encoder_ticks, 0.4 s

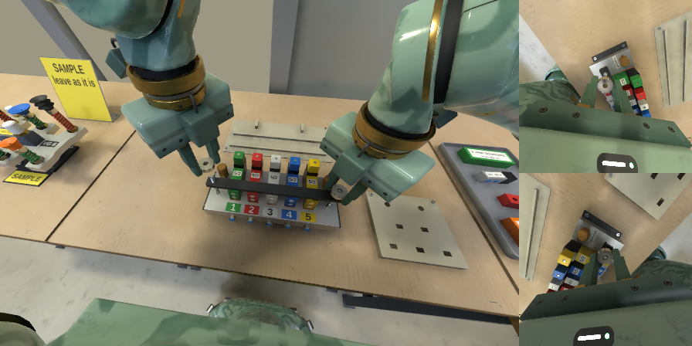R joints 105 32 -67 131 154 -137 -161, 386 -110 103, 0 0 -100, -73 -68 0, 26. L joints 157 33 -115 128 151 -86 157, 390 123 139, 0 1 -100, 79 -61 0, 27. Torso joints 165. Base. Camera 221 9 365, 57 7 -82, 13 -99 0
3239,2411,1282,3539,3800,488,218,26,3831,2427,739,3508,3763,1070,3839,27,165,0,0,2048

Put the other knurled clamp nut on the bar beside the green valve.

3239,2412,1281,3539,3801,488,218,0,3813,2426,733,3522,3730,1095,3845,0,165,0,0,2048
